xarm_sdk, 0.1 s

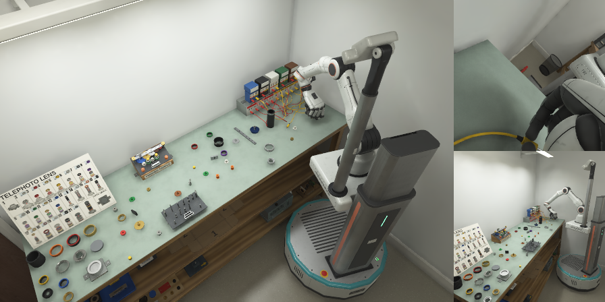R 548 -3 839, -5 12 -99, -90 -44 -1, 0, tips 25 54 154, 27 79 156, 9 64 89, -14 61 79, -31 60 72. Base. Camera -786 791 2110, 69 -11 -72, -23 -97 -7
arm.set_servo_cartesian([548.4, -3.1, 839.5, -179.6, 7.5, -64.1])
arm.set_gripper_position(0)
arm.move_thumb(24.9, 53.6, 153.7)
arm.move_index(26.7, 79.1, 156.0)
arm.move_middle(9.3, 63.8, 89.1)
arm.move_ring(-14.4, 61.2, 79.4)
arm.move_little(-31.3, 59.8, 72.1)
base.move(0.0, 0.0, 0.0)

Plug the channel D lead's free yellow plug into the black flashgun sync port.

arm.set_servo_cartesian([550.6, 3.5, 823.8, -180.2, 8.9, -68.7])
arm.set_gripper_position(4)
arm.move_thumb(26.0, 62.5, 149.7)
arm.move_index(28.0, 70.4, 151.5)
arm.move_middle(9.3, 63.9, 89.1)
arm.move_ring(-14.6, 61.6, 79.2)
arm.move_little(-30.7, 59.7, 72.0)
base.move(0.1, 0.1, 0.0)
